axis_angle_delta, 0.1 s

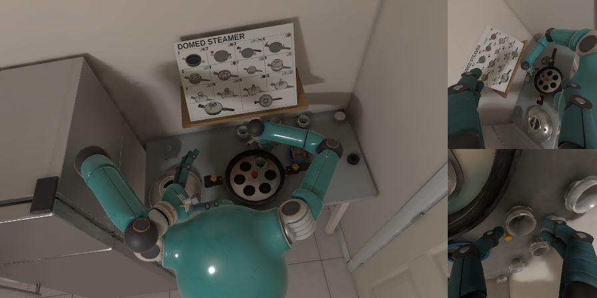R 527 -214 906, 32 -18 -93, 85 50 19, 61, tips 0 -40 146, 12 39 147, -12 39 147. L 103 10 1434, 70 -55 -45, -67 -29 -68, 126, tips 0 75 145, 12 -74 147, -12 -74 147. Base. Camera -279 -93 2178, 53 5 -85, -11 -99 -12

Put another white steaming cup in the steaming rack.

right position: 0.1 0.0 -1.0; rotation: -0.02 1.00 0.00 9.4; gripper: 6.2; thumb: 0.0 0.0 0.0; index: 0.0 0.0 0.0; middle: 0.0 -0.1 0.0
left position: 0.1 0.0 0.0
base: 0.0 0.0 0.0
